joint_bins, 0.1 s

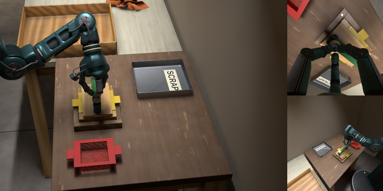R joints 43 26 90 -44 -111 -105, 349 -342 142, 0 0 -100, 71 70 0, 12, tips 0 -14 152, 12 7 152, -12 7 153. Torso joints 796. Base. Camera -622 -904 1061, 71 28 -64, 39 -92 2

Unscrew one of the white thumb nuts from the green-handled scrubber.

128 123 133 133 141 113 21 128 128 128 128 128 128 128 128 128 128 128 128 128
